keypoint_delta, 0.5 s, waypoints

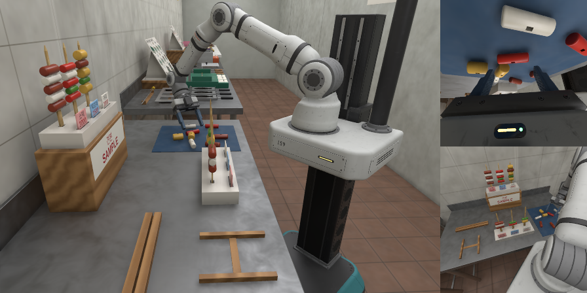R -114 405 1179, 35 77 -53, 82 1 57, 77. Base. Camera 451, 1 39 92, 100 -1 0

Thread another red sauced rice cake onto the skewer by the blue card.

R500526502499501500501499498 B500500500
